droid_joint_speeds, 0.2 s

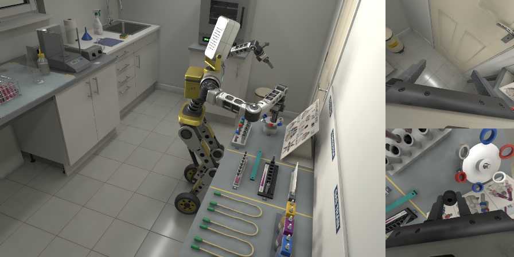R joints 83 28 -76 89 -96 101 -94, 481 -109 938, 0 0 -100, 45 89 0, 31. L joints -12 85 41 118 -113 85 42, 432 475 1093, 66 26 -71, 37 -93 0, 110. Torso joints 369. Base. Camera 210 -1793 1886, -12 83 -55, 98 19 6

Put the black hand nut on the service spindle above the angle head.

[0.08, -0.20, -0.02, -0.11, 0.03, 0.03, -0.61, 1.00, 0.00, -0.01, 0.00, 0.01, 0.00, 0.00, 0.00, 0.00, 0.002, 0.000, 0.000, 0.00]
